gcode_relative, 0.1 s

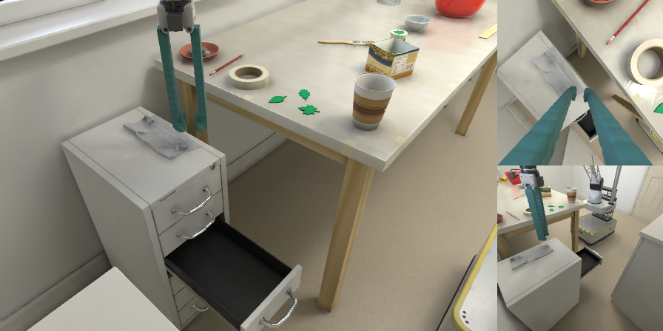R 1077 463 704, 1 0 -100, -72 -70 -1, 26. Camera 393 982 1248, 52 -57 -64, -75 -67 -1

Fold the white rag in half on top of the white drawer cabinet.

G4 P0
